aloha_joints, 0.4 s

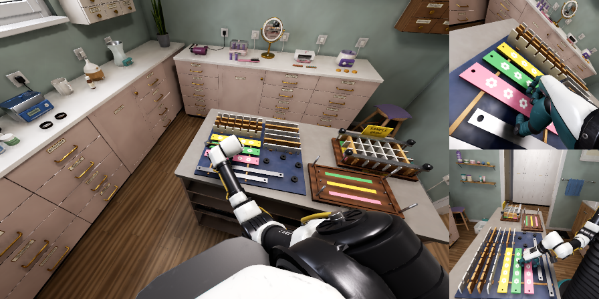R joints 17 1 86 -22 -74 39, 524 -299 23, 0 0 -100, 79 -62 0, 33, tips 16 14 109, 16 80 110, 6 44 74, -10 40 66, -22 39 59. Torso joints 433. Base. Head -26 48. Camera 64 -38 674, 60 -29 -75, -44 -90 0
[0.297, 0.017, 1.504, -0.380, -1.285, 0.678, 0.34, 0.016, 0.014, 0.109, 0.016, 0.080, 0.110, 0.006, 0.044, 0.074, -0.010, 0.040, 0.066, -0.022, 0.039, 0.059, 0.433, 0.000, 0.000, 0.000, -0.452, 0.838]

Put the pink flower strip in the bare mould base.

[0.292, 0.017, 1.479, -0.384, -1.255, 0.691, 0.32, 0.016, 0.015, 0.107, 0.016, 0.078, 0.108, 0.006, 0.044, 0.074, -0.011, 0.040, 0.066, -0.021, 0.038, 0.059, 0.433, 0.000, 0.000, 0.000, -0.452, 0.838]
